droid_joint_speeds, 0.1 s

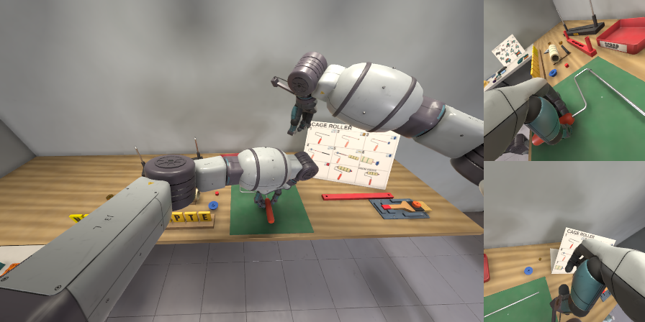R joints 107 52 -71 104 -123 107 -85, 761 -308 1130, -3 10 -99, 62 -78 -10, 18, tips 24 31 133, 26 85 135, 8 55 93. L joints 99 -6 -98 72 69 -113 163, 655 -188 840, -2 -4 -100, -10 -99 4, 21, tips 21 -37 153, 29 -77 155, 6 -78 155. Torso joints 475. Base. Camera 205 -11 1449, 78 -10 -62, -13 -99 0

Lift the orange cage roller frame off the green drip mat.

[0.11, -0.19, -0.35, -0.41, 0.07, 0.02, 0.59, 0.85, 0.000, 0.000, 0.000, 0.000, 0.000, 0.000, 0.000, 0.000, 0.000, 0.21, 0.42, 0.22, 0.55, 0.31, 0.16, -0.06, 0.95, 0.000, 0.000, 0.000, 0.000, 0.000, 0.000, 0.000, 0.000, 0.000, 0.005, 0.000, 0.000, 0.00]
